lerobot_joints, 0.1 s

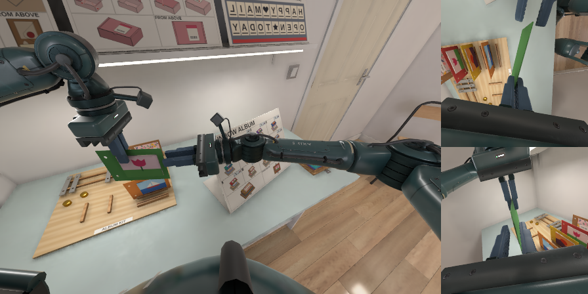R joints 82 25 -94 105 -11 19 -89, 375 152 303, -15 98 -9, 99 15 -1, 20. L joints 111 63 -89 120 -70 103 -23, 360 256 315, -2 1 -100, -99 -13 2, 4. Torso joints 438. Base. Head 4 39. Camera 115 6 558, 78 5 -63, 7 -100 0
{"right_j1.pos": 81.9, "right_j2.pos": 25.3, "right_j3.pos": -93.6, "right_j4.pos": 104.8, "right_j5.pos": -11.4, "right_j6.pos": 18.7, "right_j7.pos": -88.7, "right_grip.pos": 18, "left_j1.pos": 111.5, "left_j2.pos": 62.7, "left_j3.pos": -89.0, "left_j4.pos": 119.7, "left_j5.pos": -70.3, "left_j6.pos": 103.3, "left_j7.pos": -23.1, "left_grip.pos": 3, "t1.pos": 438.4, "forward.pos": 0.0, "left.pos": 0.0, "turn_left.pos": 0.0, "pan.pos": 3.9, "tilt.pos": 39.0}

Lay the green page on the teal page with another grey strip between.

{"right_j1.pos": 81.6, "right_j2.pos": 22.1, "right_j3.pos": -93.7, "right_j4.pos": 103.3, "right_j5.pos": -11.9, "right_j6.pos": 16.9, "right_j7.pos": -88.4, "right_grip.pos": 18, "left_j1.pos": 111.5, "left_j2.pos": 62.7, "left_j3.pos": -89.0, "left_j4.pos": 119.7, "left_j5.pos": -70.3, "left_j6.pos": 103.3, "left_j7.pos": -23.1, "left_grip.pos": 0, "t1.pos": 438.5, "forward.pos": 0.1, "left.pos": -0.2, "turn_left.pos": 0.0, "pan.pos": 3.9, "tilt.pos": 38.9}
